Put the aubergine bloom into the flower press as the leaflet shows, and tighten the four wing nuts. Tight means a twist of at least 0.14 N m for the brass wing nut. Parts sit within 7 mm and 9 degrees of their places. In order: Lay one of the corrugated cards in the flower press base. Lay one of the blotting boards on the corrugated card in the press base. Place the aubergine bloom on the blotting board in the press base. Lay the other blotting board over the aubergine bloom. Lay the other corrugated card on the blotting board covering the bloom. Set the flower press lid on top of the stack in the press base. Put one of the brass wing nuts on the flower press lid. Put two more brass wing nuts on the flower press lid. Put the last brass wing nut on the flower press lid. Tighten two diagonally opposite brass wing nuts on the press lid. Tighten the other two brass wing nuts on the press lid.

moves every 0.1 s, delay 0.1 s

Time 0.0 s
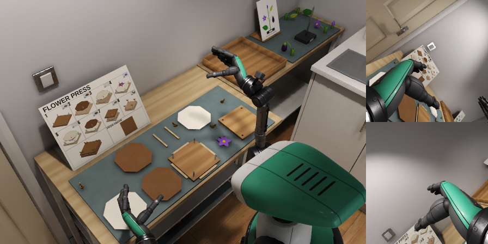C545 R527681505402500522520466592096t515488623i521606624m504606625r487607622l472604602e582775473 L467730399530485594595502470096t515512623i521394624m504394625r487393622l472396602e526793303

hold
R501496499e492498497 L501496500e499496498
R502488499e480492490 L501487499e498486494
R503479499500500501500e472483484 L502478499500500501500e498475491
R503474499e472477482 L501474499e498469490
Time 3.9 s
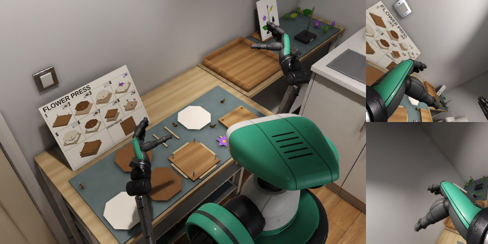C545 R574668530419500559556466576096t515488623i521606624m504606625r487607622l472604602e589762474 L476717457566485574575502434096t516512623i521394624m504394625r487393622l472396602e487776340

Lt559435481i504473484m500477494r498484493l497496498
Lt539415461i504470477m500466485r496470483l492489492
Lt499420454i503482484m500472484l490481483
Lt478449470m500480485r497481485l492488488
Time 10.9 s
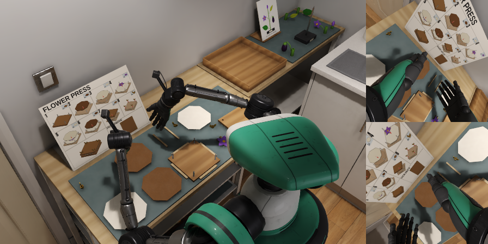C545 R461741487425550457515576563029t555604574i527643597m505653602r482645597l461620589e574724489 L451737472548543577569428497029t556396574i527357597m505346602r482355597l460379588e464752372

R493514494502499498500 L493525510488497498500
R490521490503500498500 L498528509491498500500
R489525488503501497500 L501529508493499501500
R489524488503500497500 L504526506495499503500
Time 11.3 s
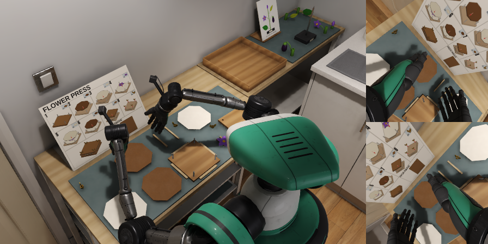C545 R458748484426553458516574566029t555604574i527643597m505653602r482645597l461620589e570726487 L449747475547553571566426511029t556396574i527357597m505346602r482355597l460379588e465751376

R490521490502500498500 L505521505497499503500
R493516493501500498500 L505516503
R495510496501500499500 L503511502499500501500e500502497
R498504498
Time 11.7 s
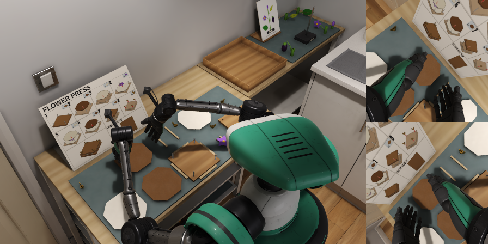C545 R454756481428557460519571567029t555604574i527643597m505653602r482645597l461620589e567728485 L450756477545557569568428514029t556396574i527357597m505346602r482355597l460379588e466753376

hold
hold
Ll500501500
hold
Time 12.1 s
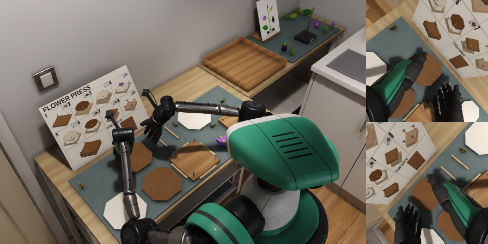C545 R454757480428557460519571568029t555604574i527643597m505653602r482645597l461620589e567728485 L450757477545558568569429515029t556396574i527357597m505346602r482355597l461380588e466752376

Ll500498497
hold
R499501500 L500501500l499496495
R499504501 L498504500
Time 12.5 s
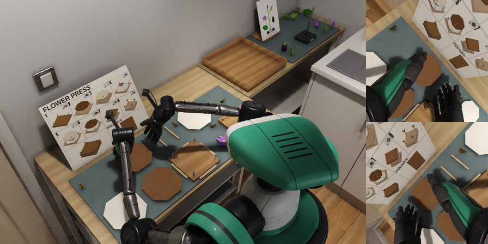C545 R454757480428557460519571568029t555604574i527643597m505653602r482645597l461620589e567728485 L450757477545558568569429515029t556396574i527357597m505346602r482355597l461380589e466752376

R498509501 L496509500
R496514503500501499500 L493513501
R495517504e497502497 L492517501
R495519504 L491518501
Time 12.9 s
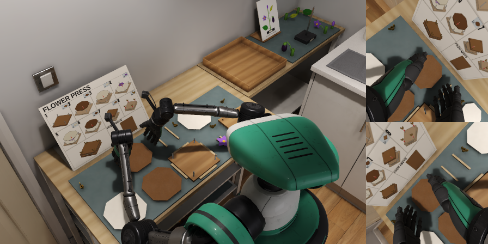C545 R452762482429558460520571568029t555604574i527643597m505653602r482645597l461620589e566730484 L448762478545557568569429514029t556396574i527357597m505346602r482355597l461380589e466753375

R496518503 L493518500
R498517501 L496515500
R499513501 L499513500500500501500
R500510500 L500510500
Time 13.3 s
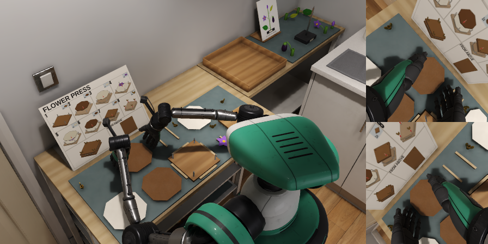C545 R451769482429558460520571568029t555604574i527643597m505653602r482645597l461620589e565732483 L446768478545558568569429514029t556396574i527357597m505346602r482355597l461380588e467755373

R500507500 L500507500
R500504500 L500504500
R500502500 Lr500500501
hold
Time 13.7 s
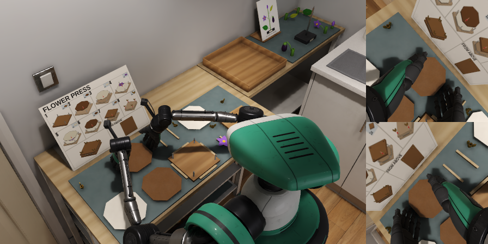C545 R451771482429558460520571568029t555604574i527643597m505653602r482645597l461620589e565733482 L446770478544558568570430515029t556396574i527357597m505347602r483356598l460380588e468756373

Lr499500500
Lm499500500
hold
Lr499499499
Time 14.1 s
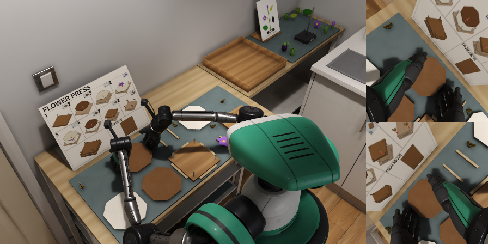C545 R451771482429558461520571568029t555604574i527643597m505653602r482645597l461620589e565733482 L446770478544559568570430515029t556396574i527357597m505347602r483356598l460379588e468756373

R499501500 Lr499499498
L501502501
R498502498 L502502502
R496503497 L503502503m499500500r499500500
R495503496 L504502505m499501500
R494502495 L505501506r499500501
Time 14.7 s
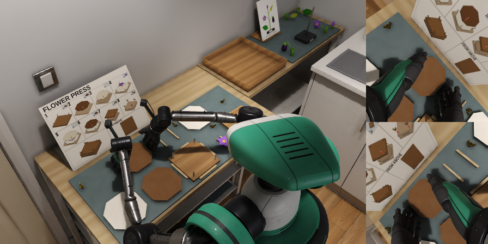C545 R450771482429559461520570568030t555604574i527643597m505654601r482647595l461620589e564733482 L446770478544559568570430515030t556396574i527357597m505345601r483354596l460379588e468756374

R494501495r500497503 L506501506502501498500m499502501r499500501
R495501496498500502500r500497504 L505500504502500497500m499501501r499501502
R498499498497500504500m499499502r499497504 L503498502503500496500m499500500r499502502
R500496500496500505500m499498503 L501496501504500495500m499500500r499502502
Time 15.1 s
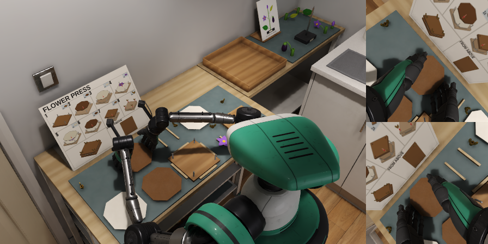C545 R449771481428558461520570568030t555604574i527643597m505655600r483647595l461620589e563733481 L448770480544558569569430515030t556396574i527357597m504345599r482352595l460379588e469756374

R502492502494500507500 L498492498506501493500
R504487503492499508500m499499501 L496488497508501492500m500502503r500504505
R505481503492499509500m500499501 L496481496508500492500m500503504
R505477503493499508500e514499508 L498477496507500493500m501503505r501505506
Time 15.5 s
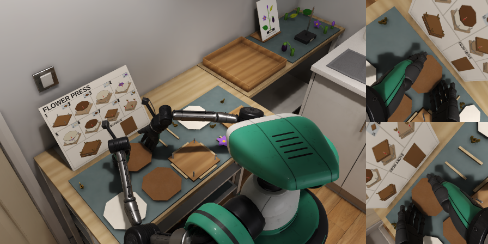C545 R450767482424549457515577563030t555604574i527643597m503655600r482646596l461620589e568735484 L446766479549549572564423509031t556396574i527357597m503344598r481353594l460379588e468757372

R508474501495500506500m501498503e514495509 L505474497505500494500m501504505r501505506
R513474498m501497503r501496505 L513476499m501505506r501505506
R524480497m501497503 L526480500m501506507r500505506l500501500
R535486496r501495505 L539486500r500505505
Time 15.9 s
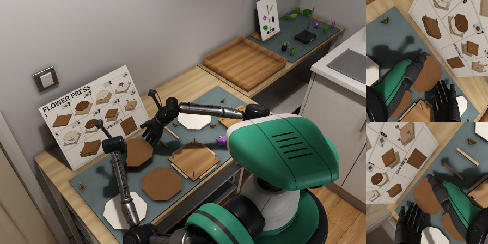C545 R454758483421543456511580559030t555604574i527643597m504655600r482647596l461620589e575733487 L448757478551543575559420506030t556396574i527357597m504346601r482354597l460379588e468756373

R547492495m500495505r500495505 L552492499r500504504e509511497
R554496495 L559496499r500504504l499496495
R558499494m500495505 L562498498502502498500m500504505
R558499494m500495505 L563499498
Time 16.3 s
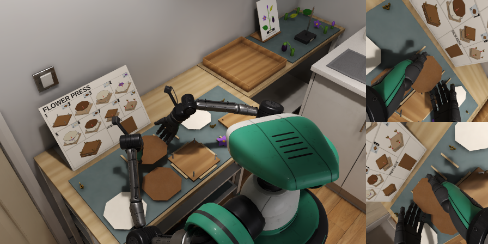C545 R474755482421543456511580559029t555604574i527643597m504654601r482645597l461620589e595734492 L468754477550543575560420506029t556396574i527357597m505347602r482356598l461381590e472761372

R557499494 L563499498m500504504
R557499494m500495506e561489497 L563499498m500506506
R556500493e562484493 L561498499m500505505e515509508
R553500493r500496505 L559499499m500504504e506502507
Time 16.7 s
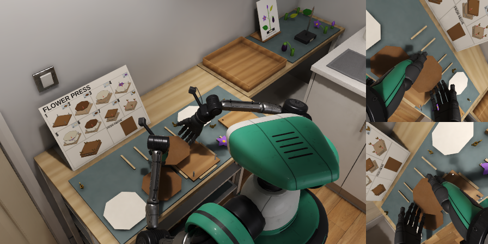C545 R498755481421543456511580559029t555604574i527643597m504654601r482645597l461620588e619730491 L491754475551543575560420505029t556396574i527357597m504347602r482356598l460380588e478765374

R544502494 L550501499r500503503e503500505
R533502495m500495506 L538502499
R520504495 L524503500
R509503496r500496504 L514503500
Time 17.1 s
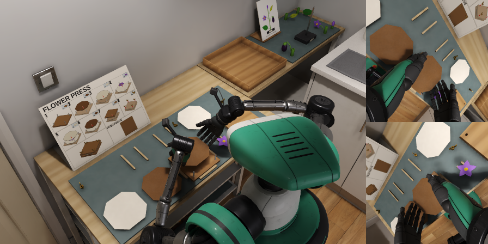C545 R515756480421543456511580559029t555604574i527643597m504654602r482645598l461620588e635724486 L509755475551543575560420505029t556396574i527357597m504346601r482355597l460380588e480766376

L507501501
R498500497 Lr500503504
R498500497
Lm500505506
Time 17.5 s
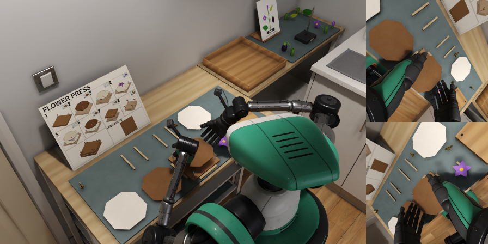C545 R516757480421543456511580559029t555604574i527643597m504654602r482645598l461621588e636723486 L510756475551543574560420505030t556396574i527357597m504346601r482355597l460379588e481766376

hold
Rm499495505
Lm500506506
L503500501
R498500497
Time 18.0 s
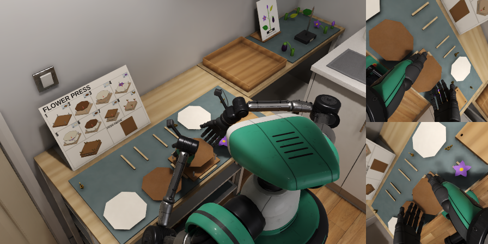C545 R516757480421543456511580559029t555604574i527643597m504653602r482645598l461621588e636723486 L510756475551543574560420505029t556396574i527357597m504346602r482355597l460379588e481766376

R498502496 L504502501
R499504496m500495505 L504505501
R499507496 L504508501
R498510497 L503510501
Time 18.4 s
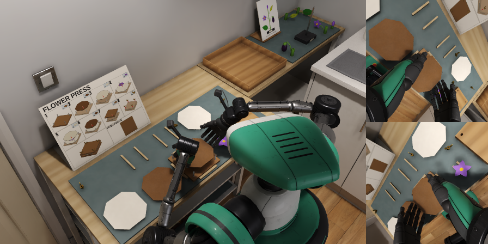C545 R517758480421543456511580559029t555604574i527643597m504653602r482645597l461621588e637723485 L511758474551543574560420506029t556396574i527357597m504347602r482355597l460379588e481767375

R498511497499500501500m500495506 L503511501501501499500m500505506
R497511497500500500500m500494507 L503511502500501500500r500503503
R497510496501499499500m500495506 L504510502499501501500
R497508496502499498500r500497503 L504507502498501503500r500503503
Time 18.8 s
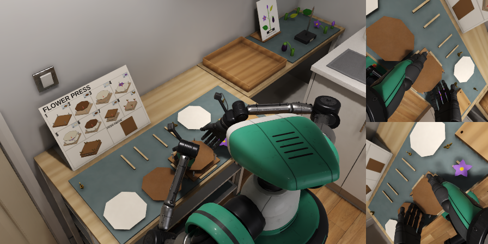C545 R517763479422545457512579560029t555604574i527643597m504653603r482644598l461621588e636725486 L511762474551545574561421506029t556396574i527357597m504347602r482355598l460379588e481768374

R497506495503500497500 L504506503497501504500
R496505495504500496500r500498502 L504505503497500504500
R496505497504500496500m500497504 L504504503497500504500m500505505
R497504498503500497500 L502503502497500503500
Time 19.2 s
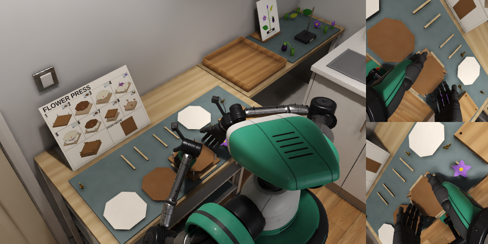C545 R516766478425552459517575564029t555604574i527643597m504652604r482643599l461621588e632727487 L512765475548552571565425510029t556396574i527357597m504348603r482356599l460379588e482766377

R499502499502499498500m501495505 L501502501498501502500m500504504r500501501l500501500
R501500500m501497502 L500500499m500502502
R503497502m501498501r500501500 L498497497r500498498
R504494502499500501500m500498501r500502498 L496493496501500499500m501501501l499496495
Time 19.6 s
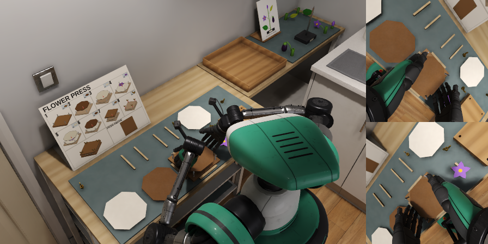C545 R516767479427555460519572566028t555604574i527643597m505650606r482642600l461621588e631727487 L512766475547555569568427512028t556396574i527357597m504349605r482358600l461382591e481766377

R505489503498500502500m500501499r500502498 L496489496502500498500m501499499r500498498
R505483504497500503500m500504496r500500499l499502497 L495483496502499497500m500497497e494497499
R505479504497500503500r500499500 L495480496503499497500m500497497e491493501
R504478503498500503500 L495479497503500497500m500498498e486489501
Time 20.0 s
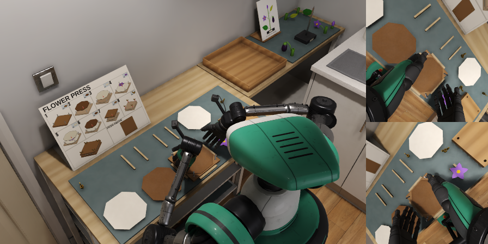C545 R518761480425552459516575564029t555604574i527643597m505652603r482642601l461621588e635724486 L510761473548552571565425511029t556396574i527357597m505348604r482355598l460380589e479765377

R503482502498500502500r500504495 L497482498e487489501
R501487501 L498486499e492491503
R501493500 L500492499
hold
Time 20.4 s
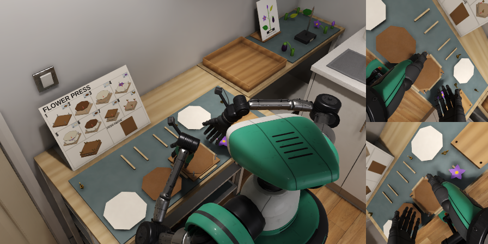C545 R519755481424549458515577562029t555604574i527643597m505653602r483642601l460621588e636722486 L509754473549549572564423509029t556396574i527357597m505347602r482355598l460380588e476761378

R500499500r500499500
Rr500503496
hold
hold
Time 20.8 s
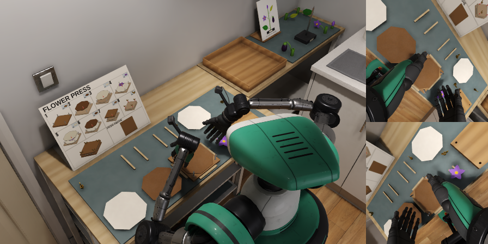C545 R519754481424549458515577562029t555604574i527643597m505653602r483641603l460621588e636722486 L509754473549549572564423509029t556396574i527357597m505347602r482355598l460380588e476761378

R496500496 L496500496
R490500490 L491501491
R481500482501499499500r500499500 L482501484
R472501475r499503496 L474501477499500501500
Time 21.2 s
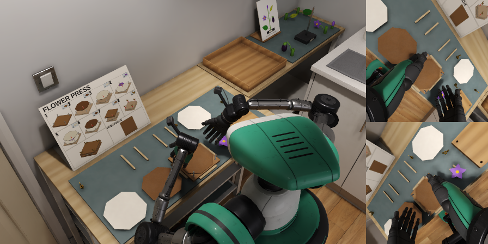C545 R516755478424549458515577562029t555604574i527643597m505653602r483642601l460621588e631725488 L507754470549549572564423509029t556396574i527357597m505347602r482355598l460379588e474762374

R464502468501500499500 L466502471l500498497
R460502463e442519510 L463502467499500501500
R458501461501500499500e438515507 L461502465499500501500
R458501461501500499500r500503496e436512502 L461502464498500502500
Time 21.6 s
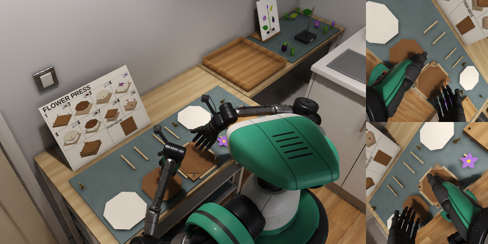C545 R502755465425551458516576564029t555604574i527643597m505653602r482642601l460621588e609733492 L493755458548551571565424510029t556396574i527357597m505347602r482355598l461380588e469762359

R458502460501500499500e436511497 L461503464
R458502461501500499500e437508492 L461503465498500501500
R458502461501500499500e439504487 L461502465
R458502461501500499500 L461502465499500501500
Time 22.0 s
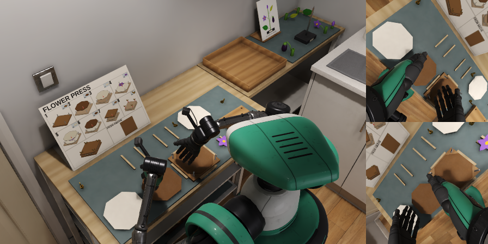C545 R485756450426553458517574565029t555604574i527643597m505653602r483642601l460621588e584736489 L477756444547553570566426511029t556396574i527357597m505347602r482355598l461380588e465760341

R458502461501500499500 L462503464499500502500
R458501461501500499500 L462503464498500502500
R459501461501500498500e449494472 L461503464
R459502461e453492470 L461503466498499501500
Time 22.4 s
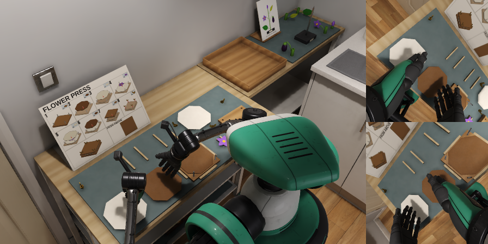C545 R467757434427555459518573566029t555604574i527643597m505653602r483642601l460621588e562736479 L461757429546555569568427512029t556396574i527357597m505347602r482355598l461380588e466755324

R462505465501500499500e460493469 L465505468
R467508469e468497470 L470508472499500501500
R476511478501500500500e478498477 L478512479499500501500
R485513485e487496487 L486514487
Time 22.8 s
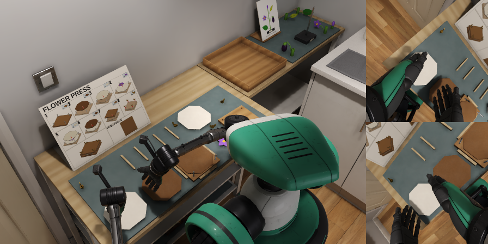C545 R453760420428557460519571567029t555604574i527643597m505653602r483642601l460621588e548733468 L448759417546556569568428513029t556396574i527357597m505347602r482355598l461379588e469752314

R493512494e494494496 L493512494
R498509498500500500500e498494501 L498509498
L500505500
R501502501
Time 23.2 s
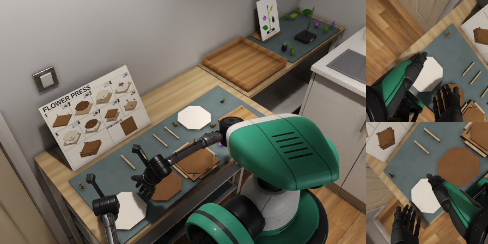C545 R450765417428557460519571568029t555604574i527643597m505653602r483642601l460621588e546731467 L445764414545557569569429514029t556396574i527357597m505347602r482355598l461379588e471753312

hold
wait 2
R501501501 L500501500
R501503503 L499503500
R501507504 L499506500
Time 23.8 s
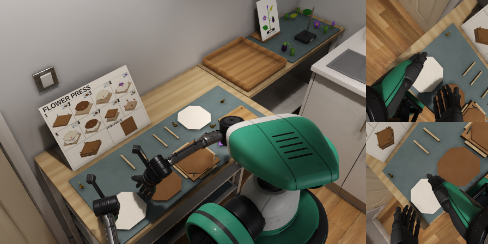C545 R450765418428557460519571568029t555604574i527643597m505653602r483642601l460621588e547732467 L445764414545557569569429514029t556396574i527357597m505347602r482355598l461379588e471754312

R501509505 L499508500500500501500
R501511504 L499510499
R500511503 L500510500
R499509500 L501508501
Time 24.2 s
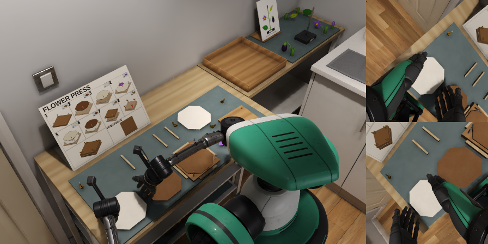C545 R450769419428557460519571568029t555604574i527643597m505653602r483642601l460621588e548734468 L444768414545557569569429514029t556396574i527357597m505347602r482355598l461379588e473755312

R498506498 L502506501
R497503497 L503503502
R496502496 L504502503m500499499
R495501495m499500501 L504501504m499500499
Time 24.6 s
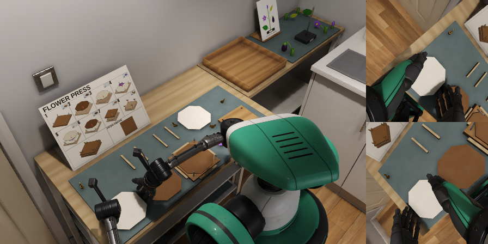C545 R449771419429558461519571568030t555604574i527643597m505654601r483642601l460621588e547734466 L445770415544558568570430514030t556396574i527357597m505346601r483354596l461379588e473755312

R494501495499500500500 L504501505m499501501l500501500
R495500496m498498502r499503496 L504500505
R496499496498500501500r499503496 L504499504501500498500m499503503l500501500
R498497497497500503500m498498502r499503495 L503497503503501497500m499504505r500504505l499496495
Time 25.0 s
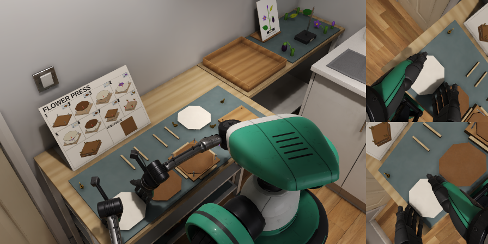C545 R447771417429558461520570568029t555604574i527643597m505653602r483643600l460621588e546734464 L446770416544559568570430515031t556396574i527357597m505343598r482352593l461382591e473755312

R500495500496500504500m499500499r499503495 L502495501504501495500r500505506
R503492503494500506500r500502495 L501492499506500493500m499504505r500507508
R505487504493500508500m500501498 L499488498508500492500m500506507
R506482505493500509500r500500498 L498482498508500491500m500507508
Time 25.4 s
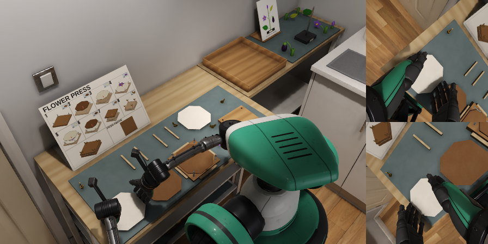C545 R448769418426552458517575564029t555604574i527643597m504653603r482645597l460621588e549736468 L445768415547553571566426512031t556396574i527357597m504343598r482352594l461380589e474756312

R506477504493499508500m500500499e514508510 L498477498507501492500m501506507r501506507
R506475505495499506500m500498500 L502475502505501494500m501506507r501506506
R509475508m500499499r500499502 L508476507504500496500
R517480515498500502500m500499499 L518480516r501504504
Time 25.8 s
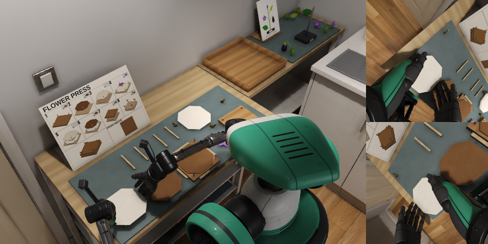C545 R450760420422543455510580559030t555604574i527643597m504656599r482647594l460621588e554737472 L445759415551544574560420506029t556396574i527357597m504348603r482357599l461380588e473756314

R526485523m500496503r500498503 L528485525r501504504
R535492532m500497503r500498503e536516520 L537491534501501499500m500501501
R540496537e544530514 L542495539r501503503
R543499540m500497504r500497504e549536509 L546498541m501500500r501502503
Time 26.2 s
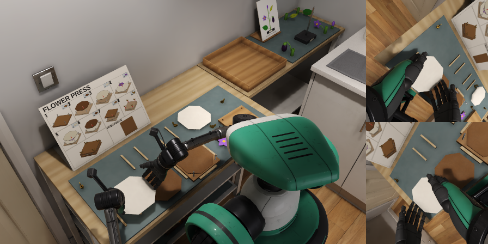C545 R462755430422542455510581558030t555604574i527643597m504655598r482648594l460621588e567743479 L456754425551543575559419505028t556396574i527357597m504349605r483358600l461380588e468756321

R544500540r500497505e552524511 L547499541r501502502
R544500540m500497505r501496505 L546499541m500500499r500501501
R544500539m500497505r501495506 L546498541r500499500
R544500539r501494507 L546499541r500500501
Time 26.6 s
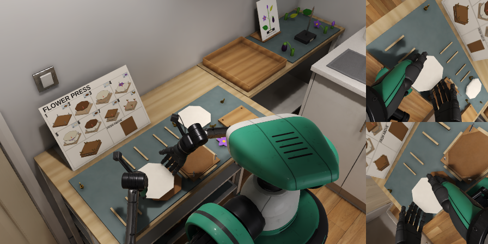C545 R479755446422542454510581558030t555604574i527643597m504654600r482647595l460621588e588748484 L474754441551543574559419505029t556396574i527357597m505348603r483357599l461379588e466760338

R544500539500500501500e561491511 L546499541m500502502r500501501
R543499539m500497504e562486507 L546499541m500502503r500505505
R543499539e562482503 L546499541r500502502
R542500537e561479498 L546499540
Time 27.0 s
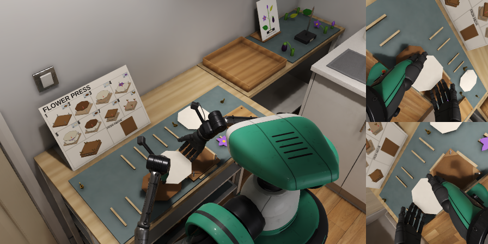C545 R497755463421542455510581558030t555604574i527643597m505654601r483646596l460621588e612743487 L492754457551543574559420506029t556396574i527357597m504348603r482356599l461379588e469763358

R540501535m499497503 L544501539502500499500m500499500r500501500
R534501529499499501500r499495506 L537501533m500499499r500501499
R526503521 L528502526r500501499
R515503512 L517503516r500501499
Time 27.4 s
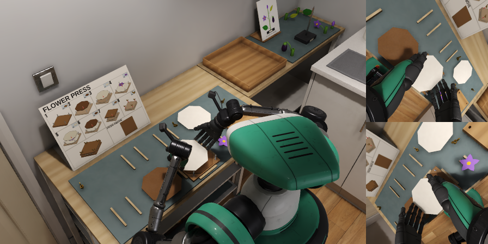C545 R513756477421542455510581558029t555604574i527643597m504654601r482646596l460621588e632734485 L507755471551543574559420506029t556396574i527357597m504347603r482356598l461379588e475763374

R506503505r500492508 L509503509m500499499r500501499
Lr500501498
Rm500497504r501493506 L502501502
Rr500496503 Lm500500499
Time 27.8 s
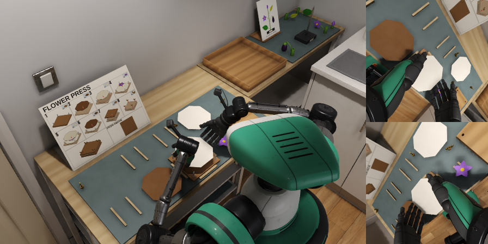C545 R516757480422542455510581558029t555604574i527643597m504652603r482643600l460621587e635732484 L510756474551543575559420505030t556396574i527357597m504345600r482355597l461379588e476763375

R499499499m500500501r501498502 L502500501501501499500m500501501r500498497
Rm500499500r501499502 Lm500502502r500500501l500501500
Rm500499500 Lm500502501
Rl500502497 Lm500503503r500501502l499497497
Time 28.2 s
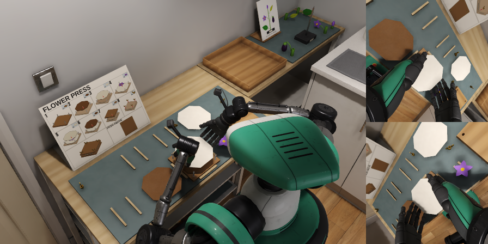C545 R516757480421542455510581558029t555604574i527643597m504653603r482643599l460621587e635732484 L511756474552543574560420505031t556396574i527357597m505344599r482354595l461381590e476763375

Rr500498501 Lm500503502r500499499l499496495
R499500497r500499501 Lm499503502r500499500
R499501497m501500499 L501501501m499503502r500501503
R499503497499500501500m501500499r500499501 L501503500m500502501r500501503
